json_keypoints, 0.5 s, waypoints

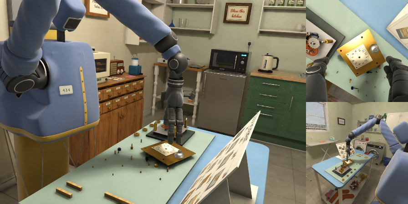R 699 31 112, -1 0 -100, 66 -75 -1, 152, tips 0 -92 176, 15 92 177, -15 92 177. Base. Camera 1141 -782 472, -53 81 -26, 82 57 8
{"arm": {"points": [700.6, 31.3, 231.7, 642.5, 96.0, 112.2, 756.4, -33.4, 111.2], "thumb": [0.0, -91.9, 176.4], "index": [15.2, 92.3, 176.9], "middle": [-15.2, 91.7, 176.9]}, "base": [0.0, 0.0, 0.000]}

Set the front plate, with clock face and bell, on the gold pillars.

{"arm": {"points": [709.5, 13.1, 201.4, 624.8, 34.0, 82.2, 792.0, -7.8, 80.7], "thumb": [0.0, -95.7, 174.9], "index": [15.2, 94.3, 176.2], "middle": [-15.2, 93.8, 176.0]}, "base": [-0.1, 0.0, 0.000]}
